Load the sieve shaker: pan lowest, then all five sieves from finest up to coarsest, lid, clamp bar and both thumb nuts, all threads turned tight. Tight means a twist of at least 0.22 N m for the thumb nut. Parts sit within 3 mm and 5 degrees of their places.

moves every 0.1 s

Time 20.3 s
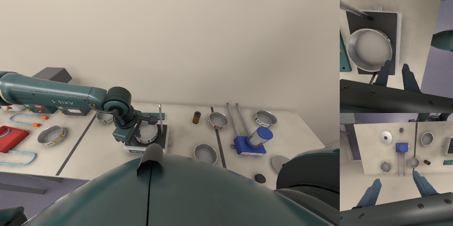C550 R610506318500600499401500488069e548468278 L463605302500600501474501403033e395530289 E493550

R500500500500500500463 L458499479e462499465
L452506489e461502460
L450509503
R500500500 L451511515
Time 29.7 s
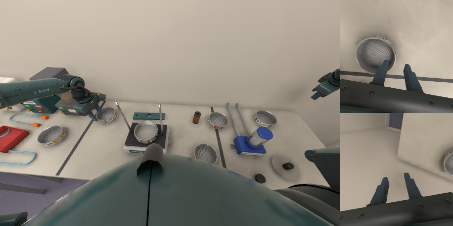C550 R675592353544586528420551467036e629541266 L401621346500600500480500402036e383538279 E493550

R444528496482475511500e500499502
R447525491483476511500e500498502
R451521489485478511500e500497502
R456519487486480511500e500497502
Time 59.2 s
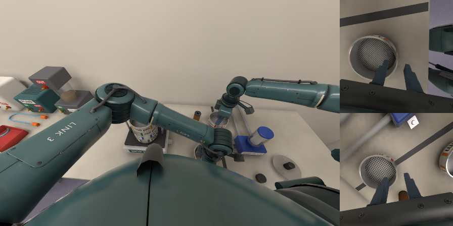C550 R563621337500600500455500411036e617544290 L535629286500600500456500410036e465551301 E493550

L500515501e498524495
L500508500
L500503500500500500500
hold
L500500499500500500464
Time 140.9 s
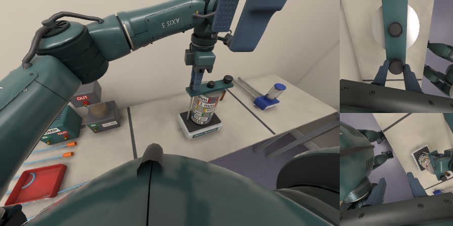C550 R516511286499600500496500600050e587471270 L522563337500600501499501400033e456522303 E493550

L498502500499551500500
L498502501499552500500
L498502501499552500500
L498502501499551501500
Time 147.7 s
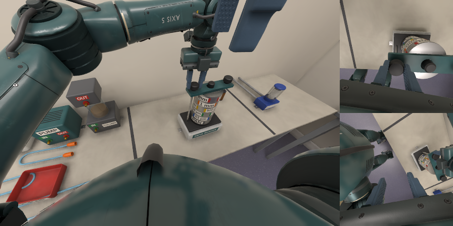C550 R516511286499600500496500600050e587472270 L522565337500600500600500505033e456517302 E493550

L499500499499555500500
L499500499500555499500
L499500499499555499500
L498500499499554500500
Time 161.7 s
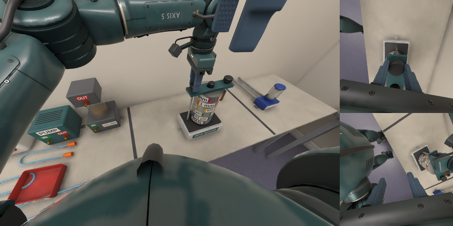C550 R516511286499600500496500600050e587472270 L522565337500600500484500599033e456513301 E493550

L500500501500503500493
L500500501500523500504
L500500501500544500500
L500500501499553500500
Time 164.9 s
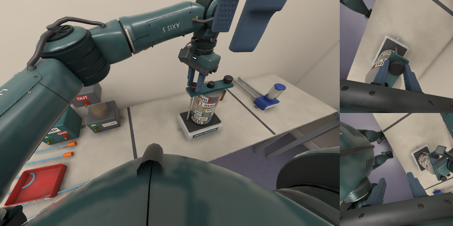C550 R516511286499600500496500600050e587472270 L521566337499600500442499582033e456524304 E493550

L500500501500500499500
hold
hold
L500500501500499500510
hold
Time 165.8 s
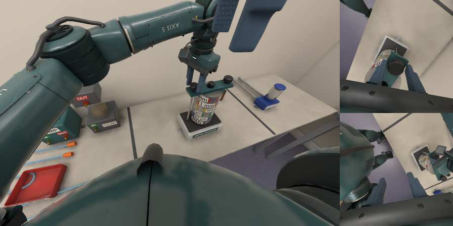C550 R516511286499600500496500600050e587472270 L521565337500600500441499580043e456524304 E493550

L500500500500460500500
L501500500500452500500
L500500500500450501500
L500500500500450501500
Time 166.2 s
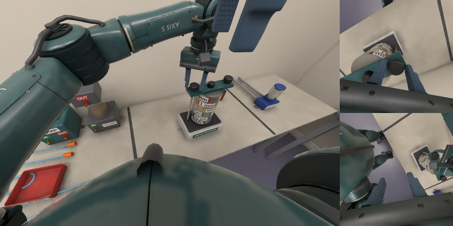C550 R516511286499600500496500600050e587472270 L521566337499600500403500525043e456523303 E493550

L500500500501450500500
L500499500501450500500
L500499500500450500500
L500500500500450500500
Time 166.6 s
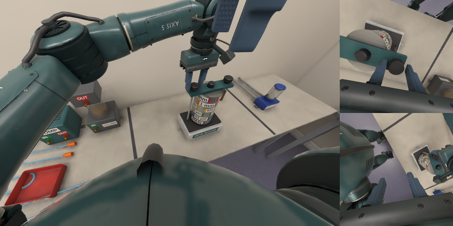C550 R516511286499600500496500600050e587472270 L522565337500600500413500451043e456522303 E493550

L500501500500451501500
L500500500501451501500
L500500500501450500500
L500500500500450500500
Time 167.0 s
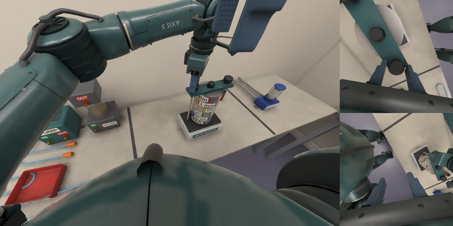C550 R516511286499600500496500600050e587472270 L522566337500600500470500405043e456521303 E493550

L499500500500450501500
L500500500501450501500
L500500500501450500500
L500500500500450500500
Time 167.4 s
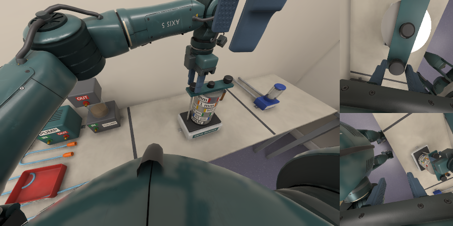C550 R516511286499600500496500600050e587472270 L521566337500600500545500411043e456520303 E493550

L500500500500450500500
L500500500501451500500
L500500500501454501500
L500499500500471501500
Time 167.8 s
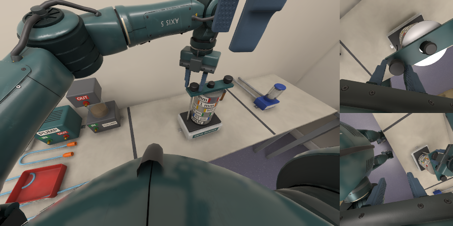C550 R516511286499600500496500600050e587471270 L521566337500600500590500456043e456518302 E493550

hold
hold
L500501500500500500493
hold
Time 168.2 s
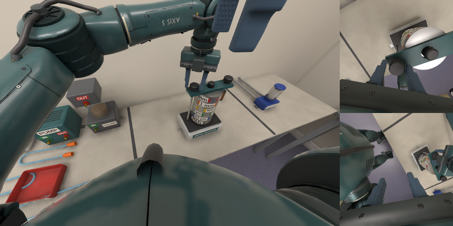C550 R516511286499600500496500600050e587472270 L521565337499600500596501473042e456518302 E493550

hold
L500500500500500500493
hold
hold
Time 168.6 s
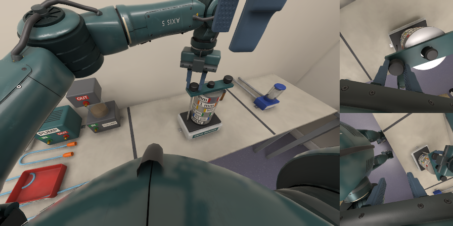C550 R516511286499600500496500600050e587471270 L522566337500600500596501473033e456518302 E493550

L499500500500504500500
L499500500500521500493
L499500500500539500504
L499500500499547499500
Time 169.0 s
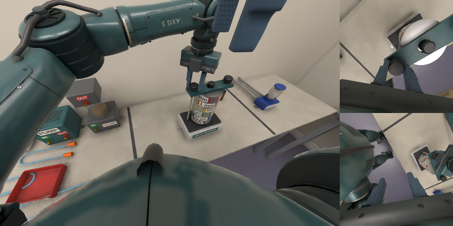C550 R516511286499600500496500600050e587472270 L522566337499600500583501445033e456519302 E493550

L499500500499548499500
L499500500499548499500
L499500500499549499500
L499500500499549499500
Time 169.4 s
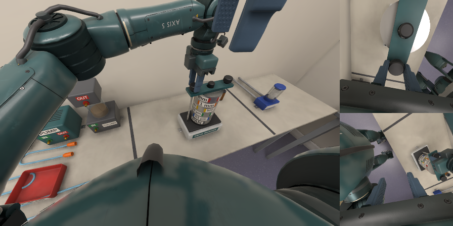C550 R516511286499600500496500600050e587472270 L522566337500600501524501403033e456520303 E493550

L499500500498549500500
L499500500498549500500
L499500500499549500500
L499500500499548500500
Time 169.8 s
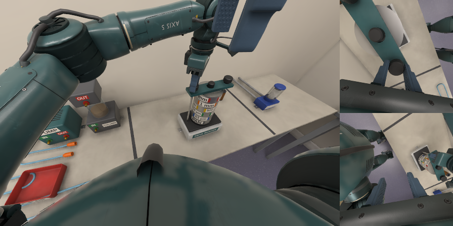C550 R516511286499600500496500600050e587472270 L522566337500600501452501412033e456522303 E493550

L499500500499548500500
L499500500499549500500
L499500500499546500500
L499500500499528501500
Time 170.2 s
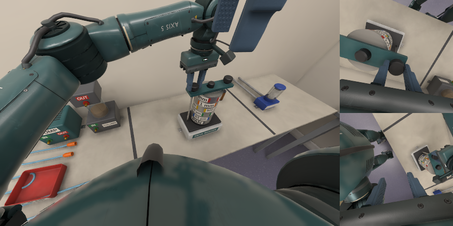C550 R516511286499600500496500600050e587472270 L522566337500600501406501465033e455523303 E493550

L499500501499510501500
hold
hold
L499500500500516500500
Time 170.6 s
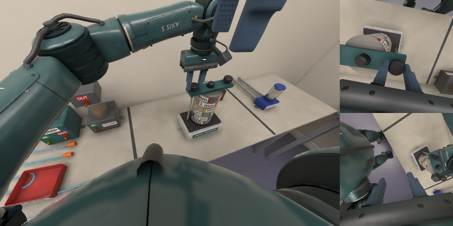C550 R516511286499600500496500600050e587472270 L522566337500600500404500473033e456523303 E493550

L499500500500529500500
L499500500500522500500
hold
hold
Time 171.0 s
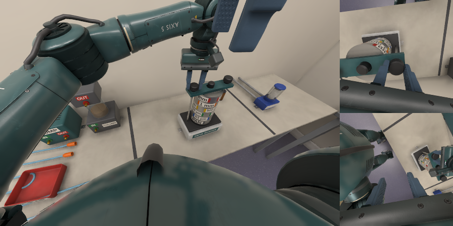C550 R516511286499600500496500600050e587471270 L522566337500600500400500500033e456523303 E493550

hold
L499500500500514501490
L499500500500526500500
L499500499500519500500
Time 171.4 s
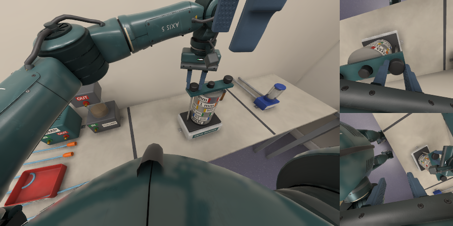C550 R516511286499600500496500600050e587471270 L522566337500600500402500519033e456523303 E493550

hold
hold
hold
hold
L499500500499515501500
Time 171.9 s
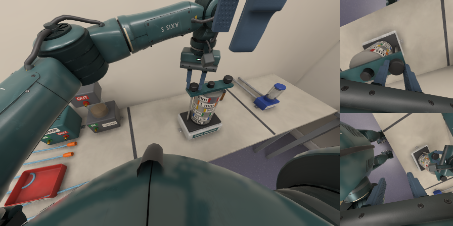C550 R516511286499600500496500600050e587471270 L522566337500600501403500524033e455523303 E493550

L499500500499526501500
L499500500500519500500
L499500499500508500500
hold
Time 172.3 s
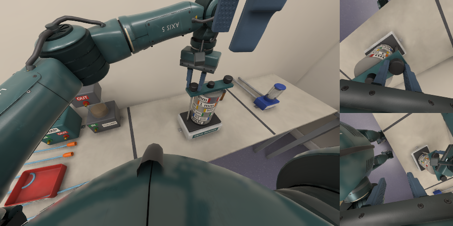C550 R516511286499600500496500600050e587471270 L522566337500600500412500547032e456524303 E493550

hold
L498500499500501500514
hold
L499500500500501500500
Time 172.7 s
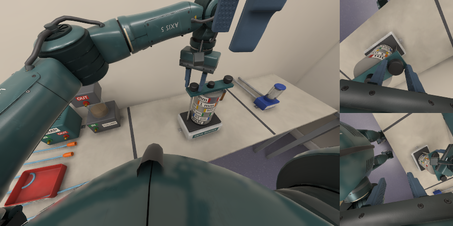C550 R516511286499600500496500600050e587472270 L521566337500600500412500547046e456524304 E493550

L501500500
L501494500
L500484500
L494479499
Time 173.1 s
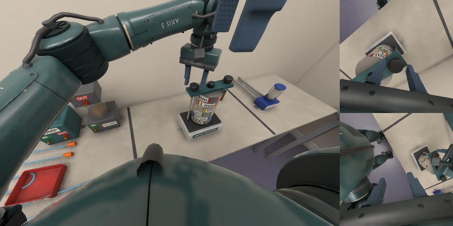C550 R516511286499600500496500600050e587471270 L521562337500600500412500548046e456522303 E493550

L484480497
R502502503500498500500 L470487496500500500504
R505506509500494500500 L457499495
R510512516500490500500 L449510494
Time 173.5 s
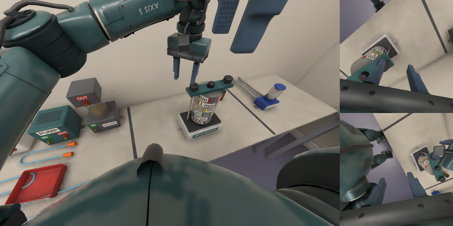C550 R516512287499600500493500600050e588473271 L512557336500600501412500548050e443520304 E493550

R515518523500485500500 L449517495499500500500
R519520527500482499500 L450521496
R520521529500481499500 L451522496
R519521529500481500500 L451523496
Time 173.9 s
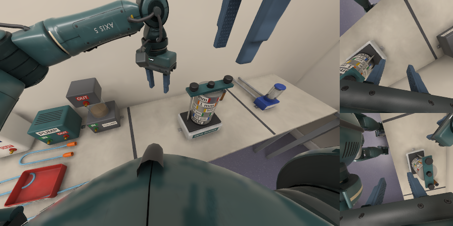C550 R524521299500600500467500594050e595481279 L486565333500600501412500548050e420526302 E493550

R519521529500482500500 L451523496
R520521529501482499500e513519510 L458520497
R520521528501481499500e512518508 L469514498
R520521528500481500500e512519509 L482508499
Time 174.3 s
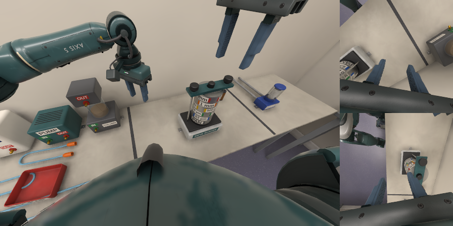C550 R533530312500600500441500581050e601490284 L468574332500600500412500548050e404532296 E493550

R519521529500481500500 L493504500
R519522529500481500500 L499501500
R519521529500481500500
R519521529501482500500
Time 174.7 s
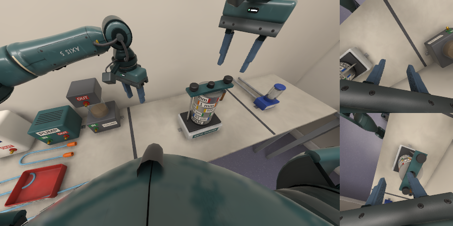C550 R542540324500600499420500561050e606499288 L466575332500600500412500548050e402532295 E493550

R519521529501482499500
R520521528500481499500
R519521528500481500500
R519521529500481500500e502512505
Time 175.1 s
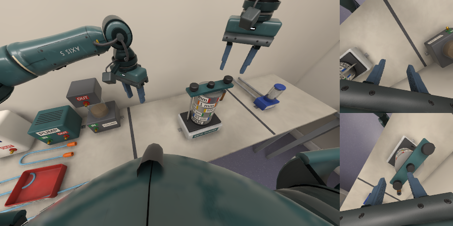C550 R550550337500600500407500536050e608507291 L466575332500600500412500548050e402532295 E493550

R519521529501481500500e500510505
R516518525501484500500
R512513518500488500500
R507508511500492500500
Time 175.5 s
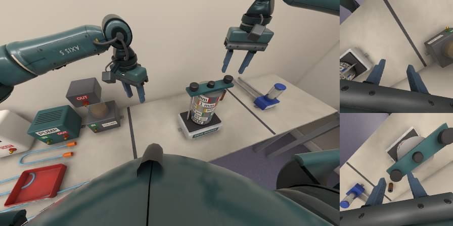C550 R557557348500600499401500512050e608511293 L466575332500600500412500548050e402532295 E493550

hold
R500500501
hold
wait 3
R499499499
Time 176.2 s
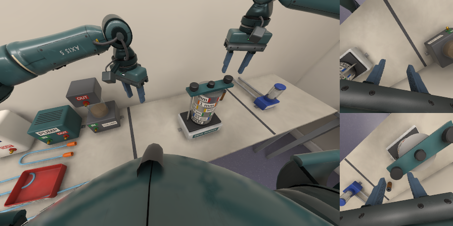C550 R558558349500600500400500510050e608511294 L466575332500600500412500548050e402532295 E493550

hold
hold
hold
R500510500
R500519501
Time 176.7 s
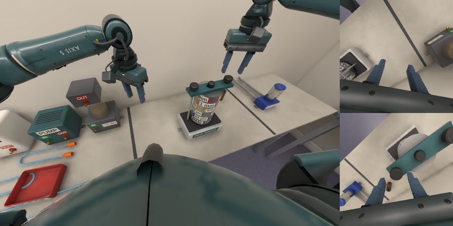C550 R558560349500600500400500509050e608512294 L466575332500600500412500548050e402532295 E493550

R501523501
R501521500501500500500
R500512500
R500504500
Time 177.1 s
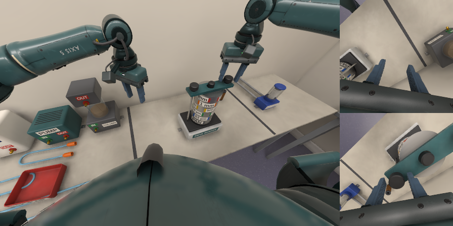C550 R558568349500600501400500509050e609515294 L466575332500600500412500548050e402532295 E493550

hold
R500500500500500500493
hold
hold
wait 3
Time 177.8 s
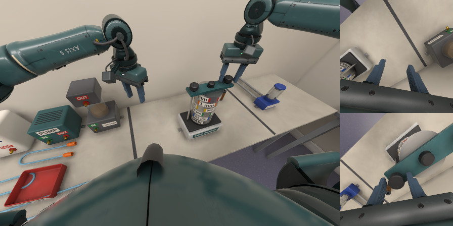C550 R558568349500600501400500509043e609515294 L466575332500600500412500548050e402532295 E493550

R500500500500500500493
R500500500500500500493
R500500500500500500493
R500500500500500500493
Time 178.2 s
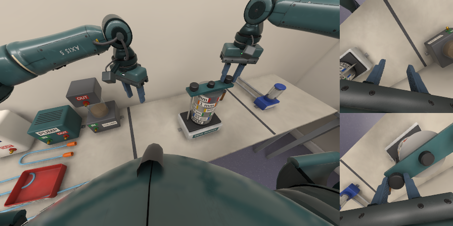C550 R558568349500600501400500509033e609515294 L466575332500600500412500548050e402532295 E493550

hold
hold
R500500500500500500493
R500500500500500500504
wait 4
R500500500500521500500e498495500
R500500500500543500500
R500500500500551501500
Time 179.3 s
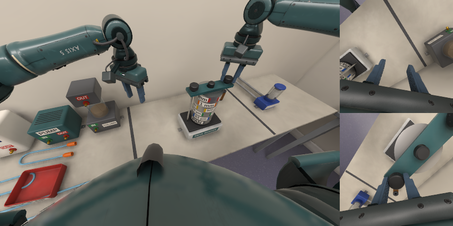C550 R558568349500600501408500540033e609514294 L466575332500600500412500548050e402532295 E493550

R500500500500551501500e499495499
R500500500500551501500
R500500500500548501500
R500500500500531501500
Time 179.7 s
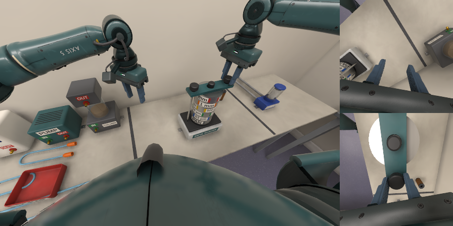C550 R558568349500600500459500591034e608512294 L466575332500600500412500548050e402532295 E493550

R501500500500512500504
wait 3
R501500500500501500504
hold
hold
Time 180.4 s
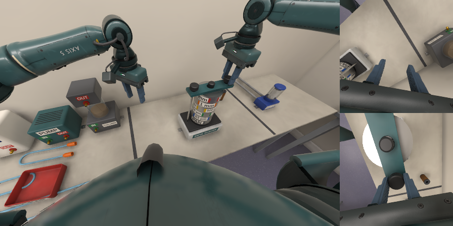C550 R558568349500600500469500595033e609512294 L466575332500600500412500548050e402532295 E493550

R501500500500518500500e499495498
R501500500501533500500
R501500500501525500500
hold
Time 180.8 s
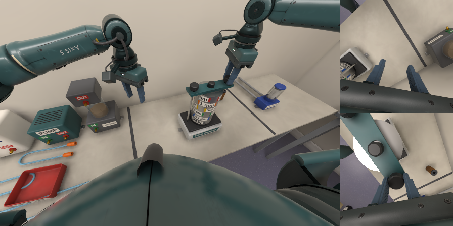C550 R558568349500600501499499600033e608511293 L466575332500600500412500548050e402532295 E493550

R500500500500503500500
hold
R500500500500501500513
hold
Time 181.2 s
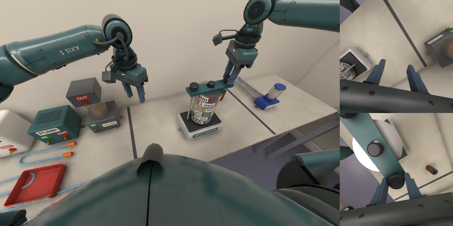C550 R558568349500600501500499600041e608511293 L466575332500600500412500548050e402532295 E493550

hold
hold
R500498500
R500489500
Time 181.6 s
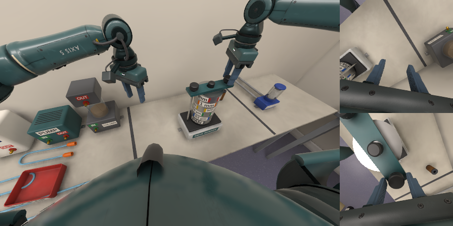C550 R558567349500600501500499600046e608511293 L466575332500600500412500548050e402532295 E493550

R501478499500500500534
R505467495
R511460490
R524466481e515494479
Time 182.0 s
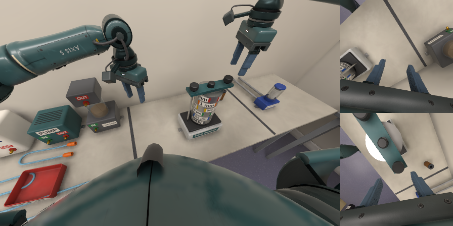C550 R562552346500600501500499600070e609507290 L466575332500600500412500548050e402532295 E493550

R533478474
R530488477
R521493484
R510496492
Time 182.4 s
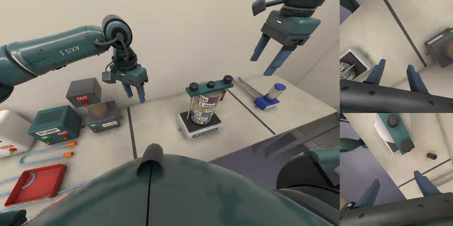C550 R573547337500600501500499600080e618510280 L466575332500600500412500548050e402532295 E493550

R503499498
hold
hold
hold
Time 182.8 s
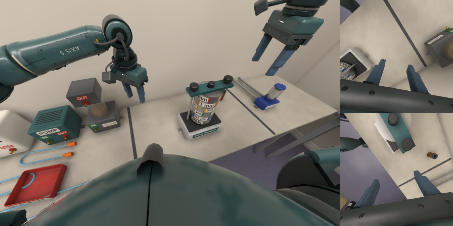C550 R573547337500600501500499600080e618510280 L466575332500600500412500548050e402532295 E493550

hold
hold
hold
hold
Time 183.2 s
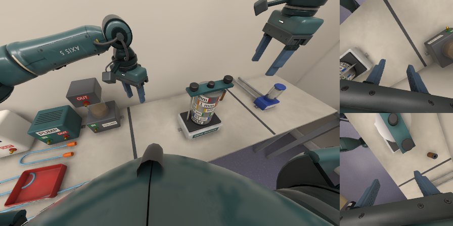C550 R573547337500600501500499600080e618510280 L466575332500600500412500548050e402532295 E493550

hold
hold
hold
hold
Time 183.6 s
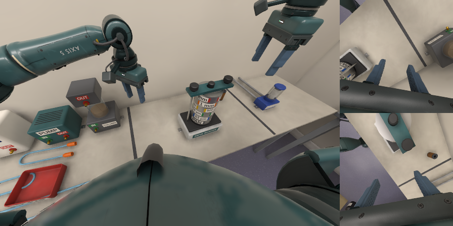C550 R573547337500600501500499600080e618510280 L466575332500600500412500548050e402532295 E493550

done
